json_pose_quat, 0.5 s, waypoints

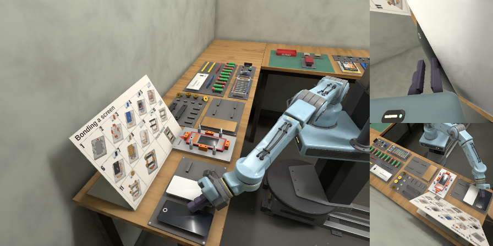R 634 651 25, 79 44 -42, -37 -20 -91, 13. Base. Camera 582 1012 619, 15 -79 -60, -99 -17 -3
{"arm": {"position": [0.634, 0.651, 0.025], "rotation": [0.466, -0.725, 0.428, -0.273], "gripper": 0.013}, "base": [0.000, 0.000, 0.000]}

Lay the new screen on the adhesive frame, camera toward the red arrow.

{"arm": {"position": [0.613, 0.643, 0.022], "rotation": [0.463, -0.725, 0.430, -0.272]}}
